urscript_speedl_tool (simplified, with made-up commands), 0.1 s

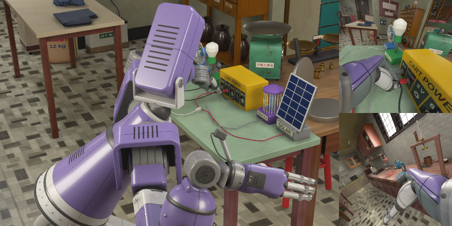R 254 699 1073, 61 49 63, 76 -12 -64, 96, tips 15 -12 123, 21 106 124, 4 106 125, -13 107 122. L 190 984 2220, 60 76 24, 37 0 -93, 0, tips 14 -39 125, 16 -56 126, 7 -43 71, -10 -40 63. Base. Camera 1030, -1 44 90, 100 3 0

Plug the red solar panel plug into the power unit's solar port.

right: speedl(in_tool([0.000, 0.000, 0.000, 0.00, 0.00, 0.00]), a=5)
right: rq_move(0)
right: set_thumb([0.000, 0.000, 0.000])
right: set_index([0.000, 0.000, 0.000])
right: set_middle([0.000, 0.000, 0.000])
right: set_ring([0.000, 0.000, 0.000])
left: speedl(in_tool([0.006, 0.010, 0.003, 0.30, -0.07, -0.34]), a=5)
left: rq_move(255)
left: set_thumb([0.000, -0.012, -0.004])
left: set_index([0.004, 0.022, -0.005])
left: set_middle([0.000, 0.000, 0.000])
left: set_ring([0.000, 0.000, 0.000])
set_base([0.000, 0.000, 0.00])
